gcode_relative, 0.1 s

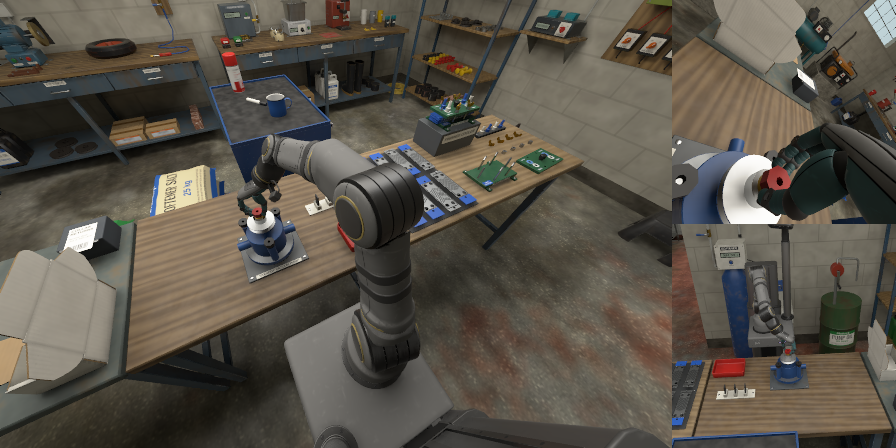R 492 135 184, -1 -2 -100, 48 87 -2, 23, tips 15 21 105, 20 56 105, 6 57 105. Base. Camera 6 125 659, 56 -28 -78, -45 -89 0

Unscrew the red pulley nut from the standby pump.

G91 G1 X0.0 Y0.0 Z0.0 A0.1 B-0.1 C11.8 S8.1
M100 (thumb) -1.2 0.1 0.3
